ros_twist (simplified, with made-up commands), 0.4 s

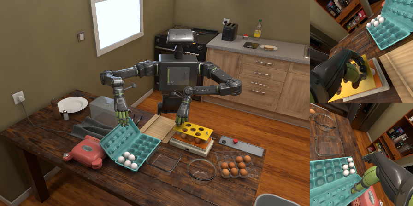R 523 -351 1056, 0 1 -100, 96 30 0, 96, tips 15 -12 123, 21 106 124, 4 106 125, -13 107 122, -28 104 102. L 379 1 924, 0 -1 -100, -92 40 0, 30, tips 15 -24 124, 24 -69 125, 6 -69 125, -10 -40 66, -21 -39 59. Base. Camera 1746 -165 1910, -86 0 -52, -1 100 1

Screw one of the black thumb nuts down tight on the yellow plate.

right_twist: {linear: {x: 0.000, y: 0.000, z: 0.000}, angular: {x: 0.00, y: 0.00, z: 0.00}}
right_gripper: {position: 0.096}
right_thumb: {thumb_x: 0.000, thumb_y: 0.000, thumb_z: 0.000}
right_index: {index_x: 0.000, index_y: 0.000, index_z: 0.000}
right_middle: {middle_x: 0.000, middle_y: 0.000, middle_z: 0.000}
right_ring: {ring_x: 0.000, ring_y: 0.000, ring_z: 0.000}
right_little: {little_x: 0.000, little_y: 0.000, little_z: 0.000}
left_twist: {linear: {x: -0.001, y: 0.005, z: -0.001}, angular: {x: 0.01, y: 0.01, z: 2.14}}
left_gripper: {position: 0.030}
left_thumb: {thumb_x: 0.000, thumb_y: 0.000, thumb_z: 0.000}
left_index: {index_x: 0.000, index_y: 0.000, index_z: 0.000}
left_middle: {middle_x: 0.000, middle_y: 0.000, middle_z: 0.000}
left_ring: {ring_x: 0.000, ring_y: 0.000, ring_z: 0.000}
left_little: {little_x: 0.000, little_y: 0.000, little_z: 0.000}
cmd_vel: {linear: {x: 0.000, y: 0.000}, angular: {z: 0.000}}
